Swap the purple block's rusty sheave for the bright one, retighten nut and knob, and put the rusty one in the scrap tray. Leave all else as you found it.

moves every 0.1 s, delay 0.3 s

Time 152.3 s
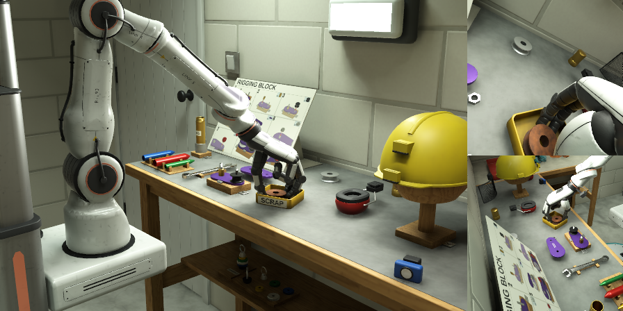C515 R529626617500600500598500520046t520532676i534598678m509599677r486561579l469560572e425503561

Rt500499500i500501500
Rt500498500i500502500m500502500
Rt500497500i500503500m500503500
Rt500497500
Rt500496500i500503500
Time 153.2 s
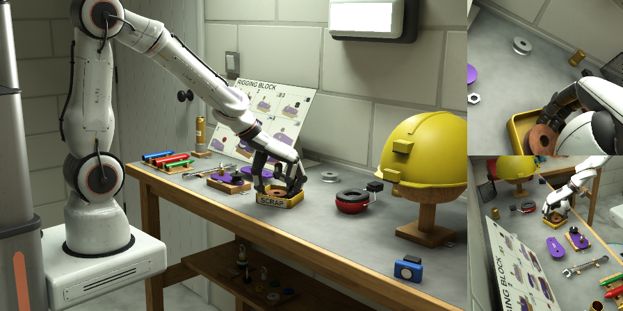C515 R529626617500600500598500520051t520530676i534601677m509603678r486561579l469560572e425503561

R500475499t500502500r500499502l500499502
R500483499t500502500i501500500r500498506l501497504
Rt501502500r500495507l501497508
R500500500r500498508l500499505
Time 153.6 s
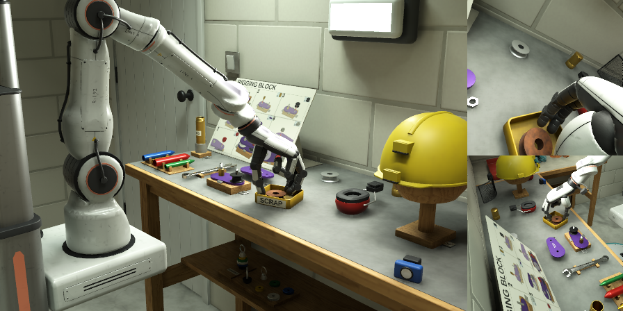C515 R529621616501600500598499520057t520526677i533604678m509604678r486561579l469560572e422503559

Rr500500505l500500504
Rr500501505l501500502
Rr500500503l501500502
R502496502t500495500i500506500m500506500r500500503l500500502
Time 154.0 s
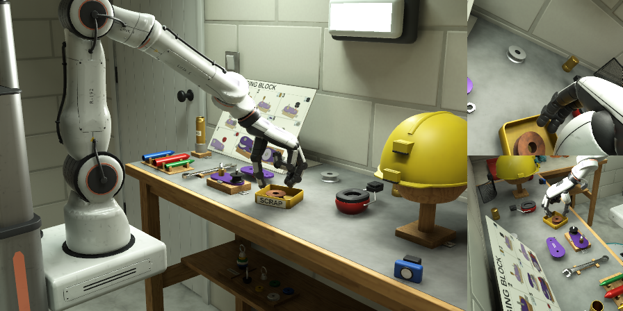C515 R529616616500600499598500520055t521528677i534604678m509604678r486557588l469557580e420503557

R506489506500499500500t500490500i500511500m500511500l500499502
R516488516500497500500r500500501
R528494528500494500500l501499501
R537499538500493500500
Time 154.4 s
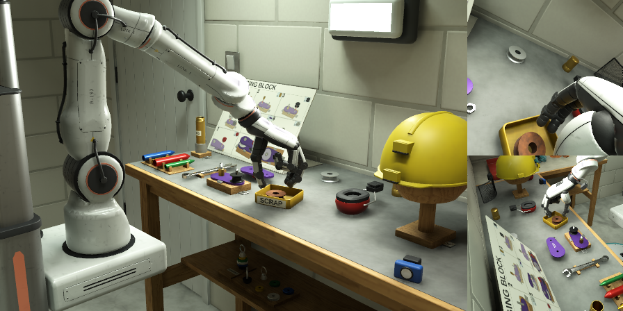C515 R529616616500600499598500520056t521528677i534604678m509605678r486557592l469557582e420503558

R538500539501493500500l501500501
R538499539501493499500
R538499538501493499500
R539499540501493499500
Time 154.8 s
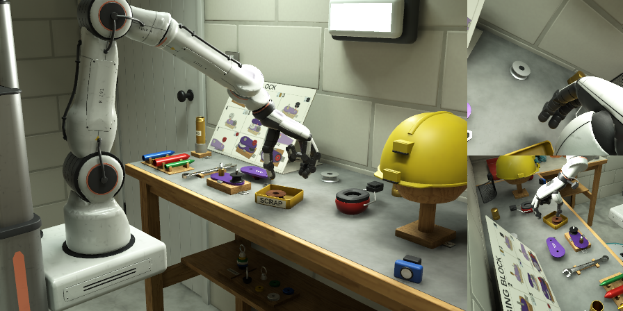C515 R540613628500600499596501527076t521518677i534615678m509615678r486557594l470556584e431504565

R539499539502493498500
R538498538502493498500
R538498538501493499500
R533501533501494498500
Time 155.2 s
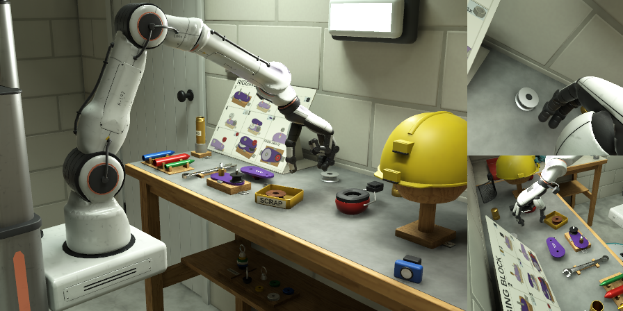C515 R557613645499600498593502537076t521518677i534615678m509615678r486557594l470556585e448511576

R523507523502496498500
R512507512
hold
R500499500
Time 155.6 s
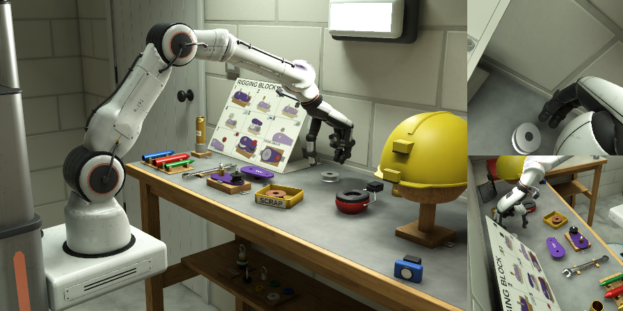C515 R573614661499600498589502546076t521518677i534615678m509615678r486557594l470556585e463522587

R499499499501500499500
hold
hold
R499504499
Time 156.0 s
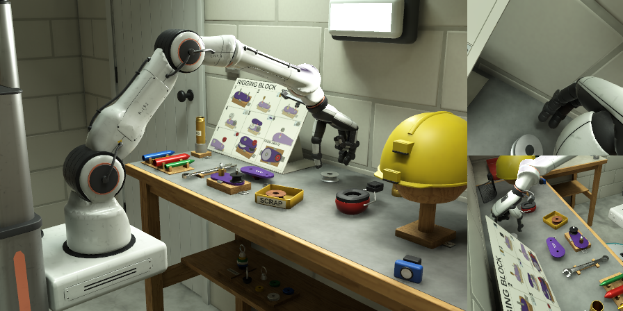C515 R576616665500600499588500548076t521518677i534615678m509615678r486557594l470556585e466525589

R498510499
R497517498
R498520498
R499518499
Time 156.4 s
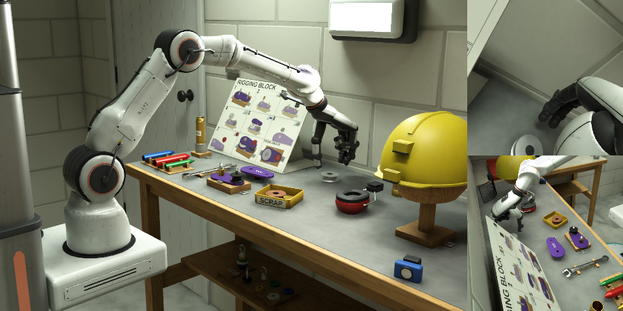C515 R576616665501600500588500548076t521518677i534615678m509615678r486557594l470556585e466525589

R499513499
R499507499
R499505499
hold
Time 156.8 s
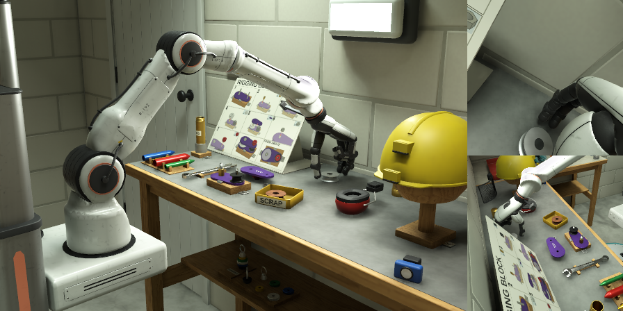C515 R576625665500600500588500548076t521518677i534615678m509615678r486557594l470556585e467526590

hold
Rt500503500i500497500m500497500
Rt500509500i500491500m500492500
Rt500512500i500488500m500488500
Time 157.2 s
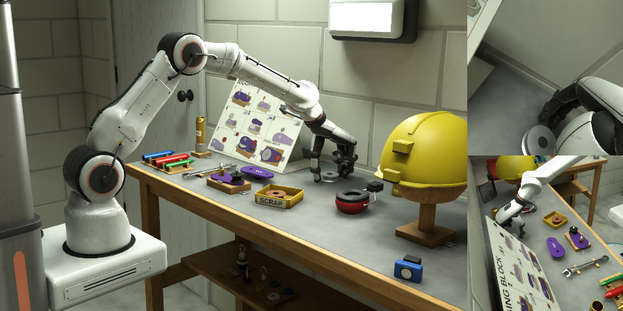C515 R576627665501600500588499548076t521518677i534615678m509615678r486557594l470556585e468526590

Rt500511500i500487500m500488500
Rt500511500i500493500m500489500
Rt500510500i500494500m500495500
Rt501502499i499497499m500500499
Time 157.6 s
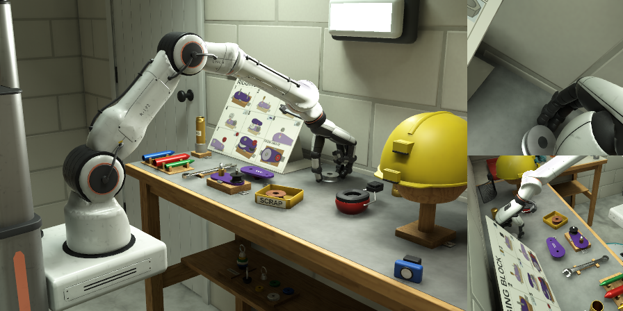C515 R576627665501600500588499548058t521526677i534605678m509605678r486557594l470556585e468526590

Rt501508498i499494499m500497499r500500497l500500498
Rt502515497i499491498m500493498r500500496l500500496
Rt502518496i499491498m500492498r500500496l501500496
Rt501519497i499489498m500491498r500500496l501501496
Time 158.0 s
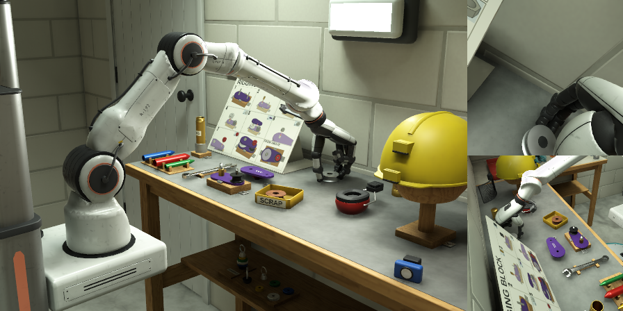C515 R576627665500600500588500548050t521529677i534600678m509600678r486557594l470556585e468527590

R499501499i499488498r500500496l501501496
Rt501518497r499501496
Rr499501496l500501497
hold
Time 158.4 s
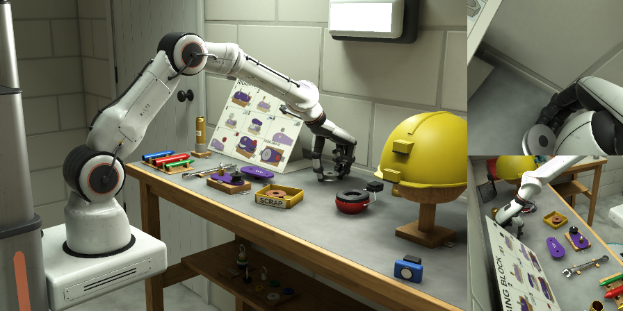C515 R576627665501600500588499548046t522531676i534599678m509598678r486557588l470556579e468526590

Rr500501496l500501497
R499499499
R499497499r500501497l500501497
R499491499
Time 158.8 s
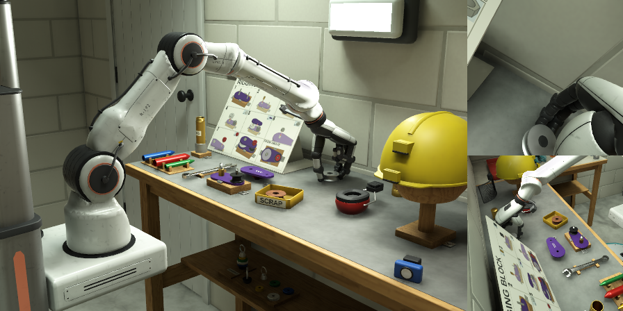C515 R576627665501600500588499548046t522531677i534598678m509598678r486558583l470558576e468527590

R499484499r499502499l500501499
R499479499
R500478500
R500482500
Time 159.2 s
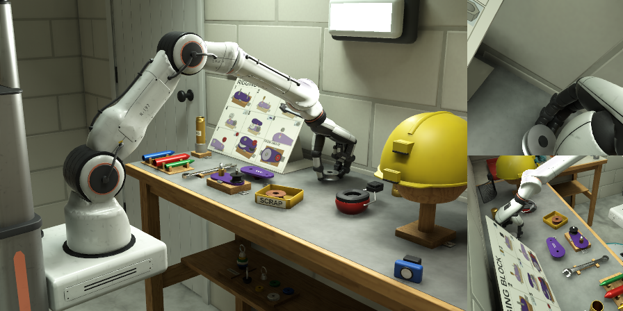C515 R576625665501600500588500548046t521531677i534598678m509598678r486559580l469559572e468526590

R499487500
R499493499
hold
hold
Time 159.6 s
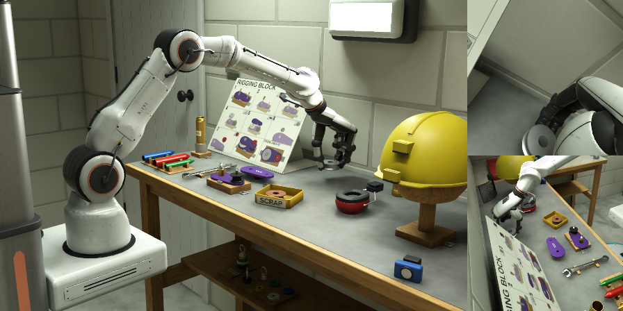C515 R576618665501600500588499548046t521531677i534598678m509598678r485560580l469560572e466524589

hold
R499488499
R497478499
R486471498500499500500
R472474497
